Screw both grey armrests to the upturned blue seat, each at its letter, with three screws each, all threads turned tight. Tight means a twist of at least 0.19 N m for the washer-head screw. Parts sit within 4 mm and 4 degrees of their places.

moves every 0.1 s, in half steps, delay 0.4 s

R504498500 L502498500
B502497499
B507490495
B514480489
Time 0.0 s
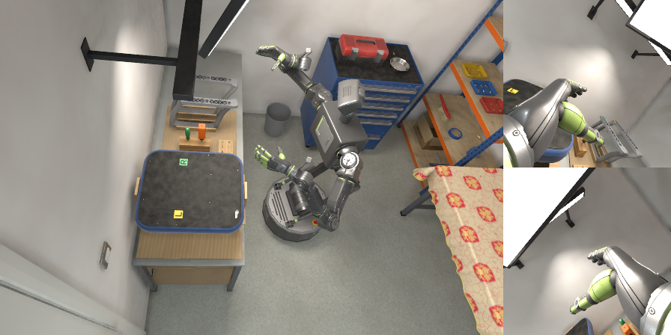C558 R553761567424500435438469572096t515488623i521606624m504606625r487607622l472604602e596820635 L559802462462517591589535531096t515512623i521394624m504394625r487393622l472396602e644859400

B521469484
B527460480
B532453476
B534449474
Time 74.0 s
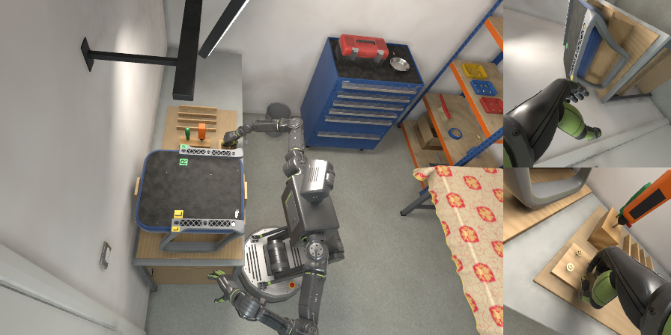C558 R521929550500600500400499491008t517530606i518563608m506543574r490540566l478539559e610850538 L509848313443581491514499401073t515497625i521409626m504409625r487409622l473408608e597844275

Ri500495500
Rt500502500i501495500
Rt500502500i501495499
Rt500503500
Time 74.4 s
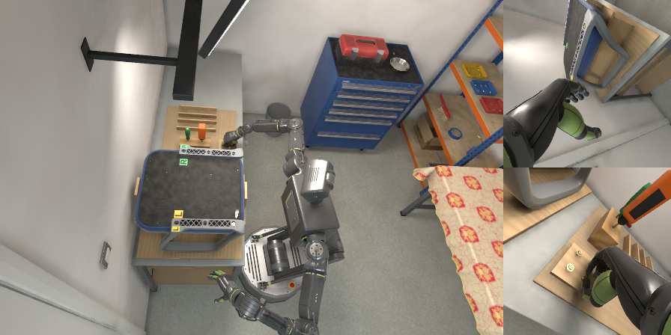C558 R521929550499600500400499491002t518534606i518559608m506543574r490540566l478539559e610850537 L509848313443581491514499401073t515497625i521409626m504409625r487409622l473408608e597844275

Rt500503500i500498500
Rt500499500
Rt500501498i500498498m500500499r500501499l501500499
Rt501502498i501497498m500500497r500500497l501500497
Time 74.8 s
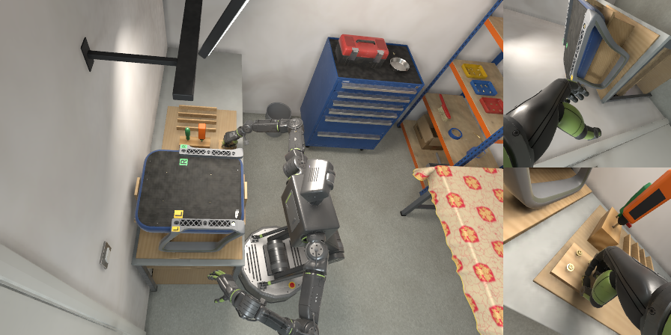C558 R521929550499600500400499491000t518536606i519553608m507543574r490540566l478539559e610850537 L509848313443581491514499401073t515497625i521409626m504409625r487409622l473408608e597844275

Rt501503498
Rt500502499m500500497r500500497
Rm500500497r500500497l500500498
Rt500502500m500500497l500500498
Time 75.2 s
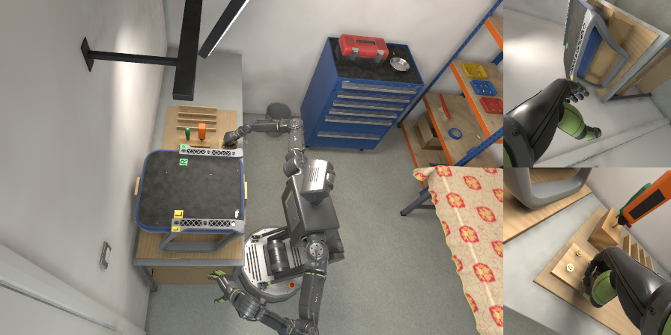C558 R521929550499600500400499491000t517537606i519552608m507543574r490540566l479539559e610850537 L509848313443581491514499401073t515497625i521409626m504409625r487409622l473408608e597844275

Rm500500497r500501498l500501498
Rr500501499
Rt500499500i499502500m500500501r500501501l501500500
Rt500495502i498508501m500500505r500500503l501499503
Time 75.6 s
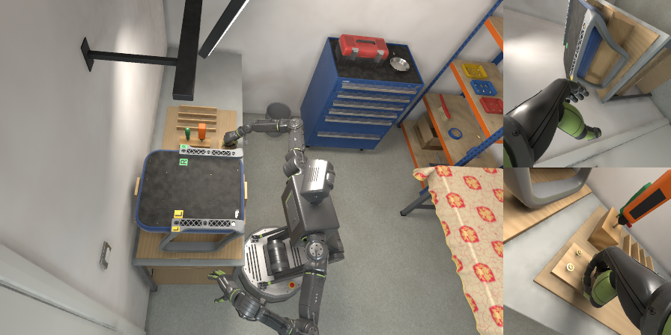C558 R521929550500600500400500491000t518538605i520550607m507543570r490540562l479539556e610850537 L509848313443581491514499401073t515497625i521409626m504409625r487409622l473408608e597844275

Rt500492502i498512501m499500506r500500504l500499504
Rt500493502i499510501m500500502r500500504l500499504
Rt500494501i499506500m500500502r500500502l500500502
Rt500496500m500500502r500500502l500500501
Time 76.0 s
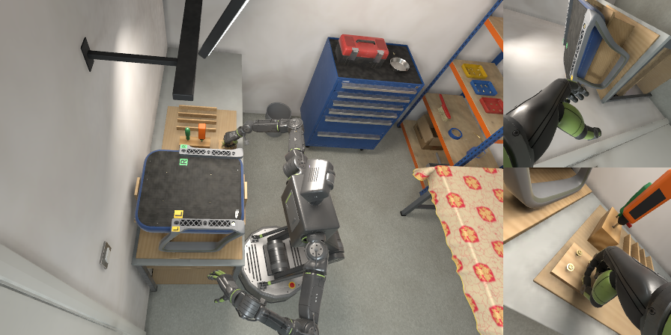C558 R521929550499600500400499491000t518538606i519552607m507543568r490541561l479540555e610850537 L509848313443581491514499401073t515497625i521409626m504409625r487409622l473408608e597844275

Rt500497499l500500501
Rt500500499
hold
R500500498
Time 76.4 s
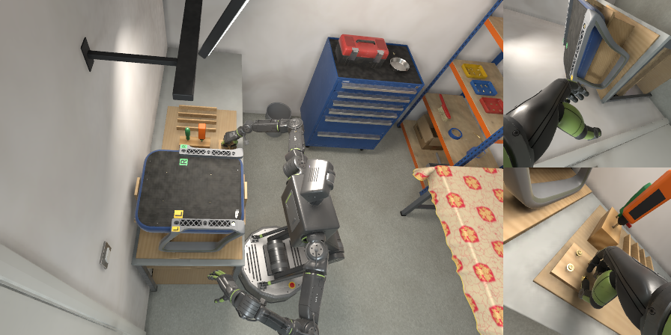C558 R521929550500600500400499491008t517530607i518563608m507543572r490540565l479539559e610850537 L509848313443581491514499401073t515497625i521409626m504409625r487409622l473408608e597844275

Rt500501500
hold
R500498500
Rt500505500i501495500
hold
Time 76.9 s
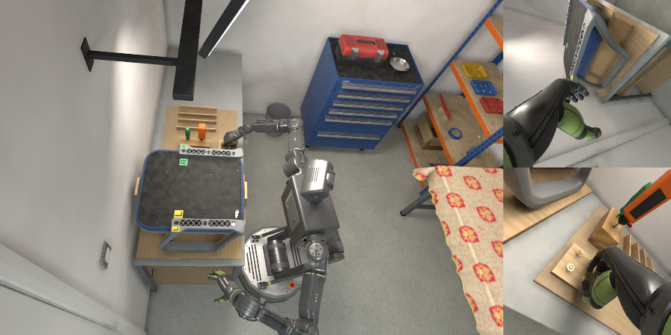C558 R521930550500600500400500491009t517530606i518564608m506543574r490540566l478539560e610850537 L509848313443581491514499401073t515497625i521409626m504409625r487409622l473408608e597844275

Ri501495500
Ri500495500
Rt500501500i500495500
Rt500502500i500495500
Rt500498500i500499500
Rt500501498i500498498m500500499r500500499l501500499
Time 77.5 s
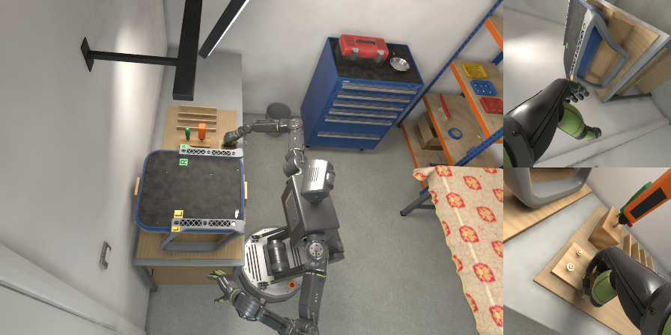C558 R521930550500600500400499491002t518535607i519559608m506543574r490540566l478539560e610850537 L509848313443581491514499401073t515497625i521409626m504409625r487409622l473408608e597844275

Ri501498498m500500497r500500497l501500497
Rt501503498i501496498
Rm500500497r500500497l500500497
Rt500503499m500500497r500500497l500500497
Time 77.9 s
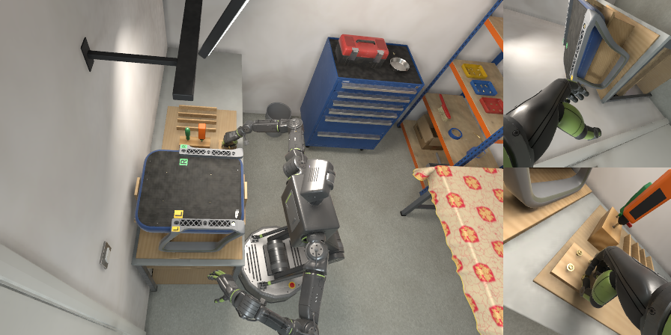C558 R521930550499600500400499491000t517535607i519555609m506543574r490540566l478539560e610850537 L509848313443581491514499401073t515497625i521409626m504409625r487409622l473408608e597844275

Rm500500497r500500497
Rm500500497l500501498
R500490498
R500478498m500501498r500501499l500501499
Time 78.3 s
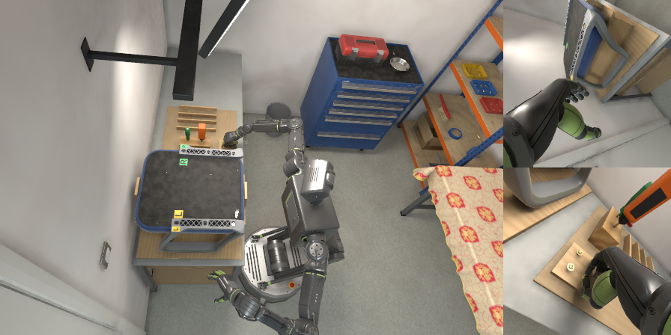C558 R521930550500600500400499491000t518534606i519555608m506543571r490540563l479539557e610850537 L509848313443581491514499401073t515497625i521409626m504409625r487409622l473408608e597844275

R500466498
R500458500
R502444498t500502499i500497499
R502424498m500500501l500500501
